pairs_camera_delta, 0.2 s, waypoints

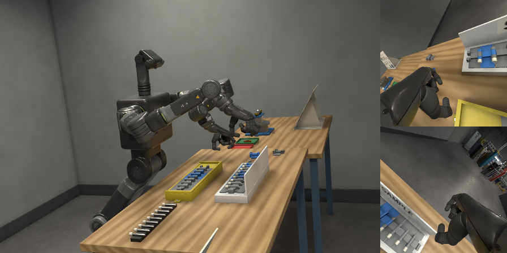R 204 43 1589, 11 98 18, 98 -7 -20, 21, tips 17 22 106, 17 73 107, 6 44 74, -10 40 66, -22 39 60. L 161 114 2039, 10 98 16, -95 15 -29, 22, tips 17 -21 106, 17 -72 108, 6 -44 74, -10 -40 66, -21 -39 59. Base. Camera 580, -11 -98 -18

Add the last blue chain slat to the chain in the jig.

R: position x=-1 y=+0 z=+0 grip=+1 thumb thumb_x=+0 thumb_y=+0 thumb_z=+0 index index_x=+0 index_y=+0 index_z=+0 middle middle_x=+0 middle_y=+1 middle_z=+0 ring ring_x=+0 ring_y=+0 ring_z=+1 little little_x=+0 little_y=+0 little_z=+0 | L: position x=+49 y=-15 z=+47 rotation rx=-1.3 ry=-19.2 rz=-3.3 thumb thumb_x=+0 thumb_y=+0 thumb_z=+0 index index_x=+0 index_y=+0 index_z=+0 middle middle_x=+0 middle_y=+0 middle_z=-1 ring ring_x=+0 ring_y=+0 ring_z=+0 little little_x=+0 little_y=+0 little_z=+0 | base forward=+0 left=+0 turn_left=+0.0
